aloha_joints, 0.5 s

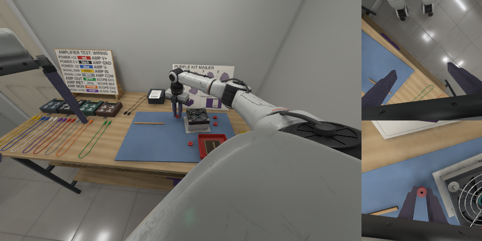R joints 65 51 -62 57 73 -89 -104, 545 -472 48, 0 0 -100, -95 -30 0, 23. L joints 125 11 -98 77 124 -97 66, 441 15 363, 0 0 -100, 0 100 0, 128. Torso joints 395. Base. Head -47 43. Camera 127 -60 550, 50 -53 -68, -73 -69 0
[2.189, 0.185, -1.718, 1.341, 2.166, -1.687, 1.147, 1.00, 1.143, 0.883, -1.087, 1.000, 1.270, -1.547, -1.817, 0.18, 0.395, 0.000, 0.000, 0.000, -0.812, 0.749]

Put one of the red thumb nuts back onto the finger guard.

[2.190, 0.184, -1.717, 1.339, 2.167, -1.688, 1.147, 1.00, 1.296, 0.977, -1.111, 1.095, 1.326, -1.701, -2.225, 0.00, 0.394, 0.000, 0.000, 0.000, -0.812, 0.749]
